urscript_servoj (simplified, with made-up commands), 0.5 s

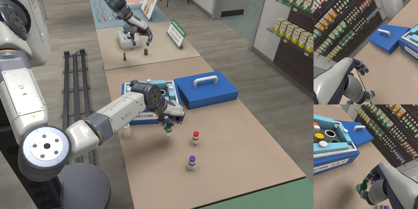R joints 21 59 -41 111 43 -51 25, 506 -280 101, 0 0 -100, 94 33 0, 8, tips 15 29 124, 16 60 125, 7 44 70, -10 40 61, -21 40 55. L joints 97 61 -119 119 45 -48 69, 519 233 193, 0 0 -100, -98 19 0, 52, tips 15 -13 125, 24 -80 125, 6 -80 125, -10 -40 66, -21 -39 59. Torso joints 855. Base. Camera 295 -889 728, 20 75 -64, 96 -27 -1
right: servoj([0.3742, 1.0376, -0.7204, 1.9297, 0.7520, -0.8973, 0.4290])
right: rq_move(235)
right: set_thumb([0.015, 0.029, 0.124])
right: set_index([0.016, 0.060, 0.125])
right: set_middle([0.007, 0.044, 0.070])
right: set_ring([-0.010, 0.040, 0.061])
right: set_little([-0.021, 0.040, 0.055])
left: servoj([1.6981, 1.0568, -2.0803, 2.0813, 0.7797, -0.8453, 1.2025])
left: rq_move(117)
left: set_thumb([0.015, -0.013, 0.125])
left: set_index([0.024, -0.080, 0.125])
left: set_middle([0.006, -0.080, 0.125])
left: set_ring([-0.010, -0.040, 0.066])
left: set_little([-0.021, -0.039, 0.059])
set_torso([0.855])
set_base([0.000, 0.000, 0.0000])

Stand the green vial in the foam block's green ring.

right: servoj([0.6698, 0.7331, -0.8036, 2.0431, 0.6524, -1.3588, 0.6088])
right: rq_move(255)
right: set_thumb([0.016, 0.039, 0.121])
right: set_index([0.017, 0.052, 0.122])
right: set_middle([0.007, 0.044, 0.065])
right: set_ring([-0.010, 0.041, 0.057])
right: set_little([-0.021, 0.040, 0.052])
left: servoj([1.6992, 1.0574, -2.0800, 2.0833, 0.7799, -0.8467, 1.2027])
left: rq_move(118)
left: set_middle([0.007, -0.081, 0.125])
left: set_ring([-0.010, -0.040, 0.065])
left: set_little([-0.021, -0.040, 0.059])
set_base([0.000, 0.000, -0.0002])
